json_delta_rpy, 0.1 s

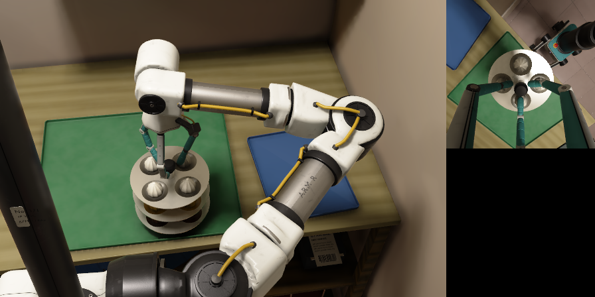R 460 -129 184, 0 0 -100, -33 94 0, 38, tips 0 -26 200, 22 12 199, -22 13 200. Base. Camera -328 -182 1164, 64 -6 -76, -8 -100 1

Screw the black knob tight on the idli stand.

{"arm": {"position": {"x": 0.5, "y": -0.1, "z": -0.2}, "rotation": {"roll": 0.0, "pitch": 0.1, "yaw": 12.1}}}
